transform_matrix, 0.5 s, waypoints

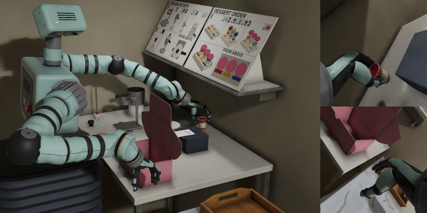R 223 -411 88, -1 0 -100, 97 23 0, 64, tips 12 1 105, 18 77 105, 3 77 105. L 710 7 86, 25 -13 -96, -84 46 -28, 35, tips 13 -13 105, 18 -61 106, 4 -61 106. Base. Camera -258 -1478 765, 42 84 -33, 89 -45 1
right matrix: -0.229 0.973 -0.005 0.223 0.973 0.229 0.001 -0.411 0.002 -0.005 -1.000 0.088; gripper: 0.064; thumb: 0.012 0.001 0.105; index: 0.018 0.077 0.105; middle: 0.003 0.077 0.105
left matrix: -0.477 -0.843 0.248 0.710 -0.879 0.460 -0.126 0.007 -0.008 -0.278 -0.960 0.086; gripper: 0.035; thumb: 0.013 -0.013 0.105; index: 0.018 -0.061 0.106; middle: 0.004 -0.061 0.106
base: 0.000 0.000 0.000

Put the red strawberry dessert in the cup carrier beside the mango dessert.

right matrix: -0.229 0.973 -0.004 0.223 0.973 0.229 0.000 -0.410 0.001 -0.004 -1.000 0.088; thumb: 0.013 0.001 0.104
left matrix: -0.339 -0.905 0.257 0.648 -0.941 0.326 -0.093 0.095 0.000 -0.274 -0.962 0.119; gripper: 0.020; thumb: 0.014 -0.032 0.101; index: 0.017 -0.049 0.103; middle: 0.004 -0.054 0.103
